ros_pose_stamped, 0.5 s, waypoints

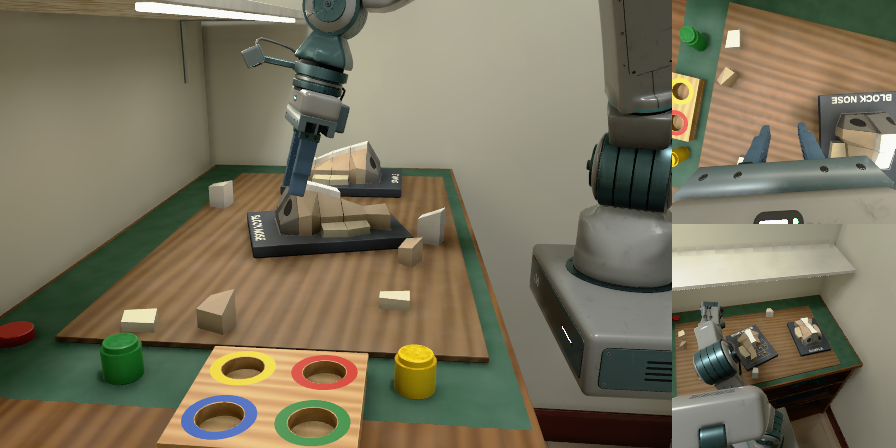R 544 143 145, 24 7 -97, 31 -95 0, 39. Base. Camera 409 924 334, 10 -95 -30, -99 -10 0
pose: {position: {x: 0.5441, y: 0.1426, z: 0.1451}, orientation: {x: -0.979, y: -0.157, z: -0.126, w: 0.018}}
gripper: {position: 0.0388}
base: {forward: 0.0000, left: 0.0000, turn_left: 0.000}

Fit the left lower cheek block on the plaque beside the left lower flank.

pose: {position: {x: 0.4947, y: 0.1657, z: 0.1094}, orientation: {x: -0.923, y: -0.377, z: -0.079, w: -0.006}}
gripper: {position: 0.0478}
base: {forward: 0.0001, left: 0.0000, turn_left: -0.001}
